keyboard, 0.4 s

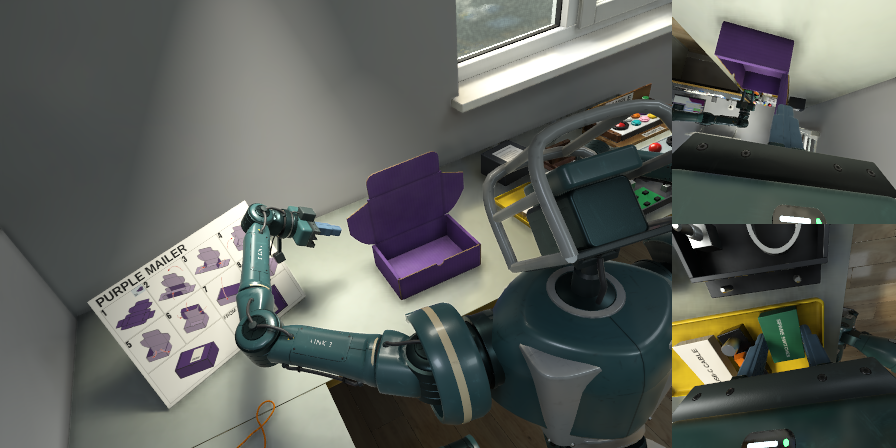R 491 876 964, 0 100 0, 48 0 -88, 45. L -142 723 898, 76 57 32, -39 -1 92, 0. Base. Camera 1698, -12 61 78, 98 19 0

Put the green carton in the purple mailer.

R> a12 r31 s1 q2 x3
